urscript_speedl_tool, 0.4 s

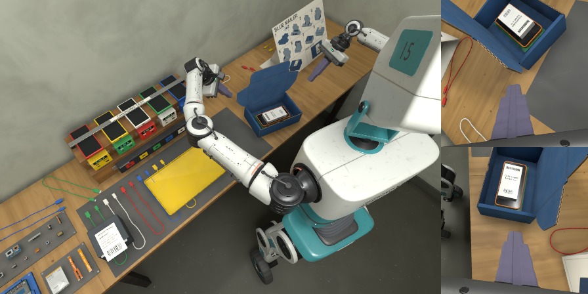R 419 875 911, -46 87 -19, -45 -4 89, 0. L 30 884 820, 52 82 23, -16 36 -92, 0. Base. Camera 1049, -1 85 52, 100 1 0

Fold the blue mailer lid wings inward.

speedl(in_tool([-0.005, 0.158, 0.021, -0.04, 0.19, -1.23]), a=5) # right
rq_move(255) # right
speedl(in_tool([-0.001, 0.000, -0.002, 0.00, 0.00, 0.00]), a=5) # left
rq_move(254) # left
set_base([0.000, 0.000, 0.000])
